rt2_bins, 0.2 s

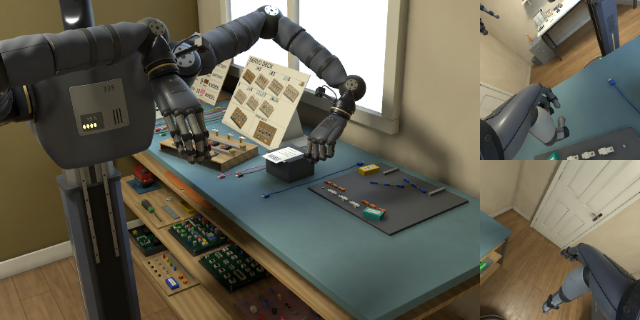R 436 73 1167, 0 0 -100, 100 0 0, 96, tips 15 -12 123, 21 106 124, 4 106 125, -13 107 122, -28 104 102. L 257 543 940, 0 -1 -100, -13 99 -1, 9, tips 18 -30 106, 18 -64 108, 7 -44 74, -10 -40 66, -21 -39 59. Base. Camera 1308 -327 1544, -79 46 -40, 52 85 -5

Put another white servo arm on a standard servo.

0 128 128 128 128 128 128 0 128 128 128 128 128 128 128 128 128 128 128 128 128 128 128 128 128 128 128 128 128 231 128 128 128 128 128 128 128 128 128 128 128 128 128 128 128 150 128 128
